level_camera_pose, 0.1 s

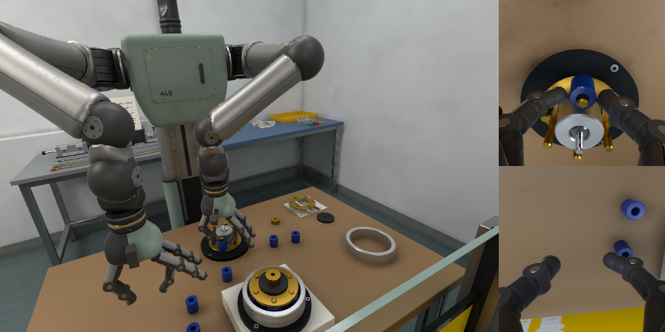R -217 378 365, 1 100 0, 92 0 38, 40, tips 0 -30 145, 23 103 129, 0 28 147, -23 103 129. L -106 444 599, 0 100 0, -100 0 7, 29, tips 0 25 145, 23 -84 142, 0 -22 146, -23 -85 142. Base. Camera 494, -2 36 93, 100 6 0
R446594341501600500592500538040t500500500i500500500m500500500r500500500 L474611400500600500400500507029t500500500i500500500m500500500r500500500 B500500500

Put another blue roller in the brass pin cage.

Rm500500499 L474606400500600500400500505031t500501500i500486491m500498500r500486490
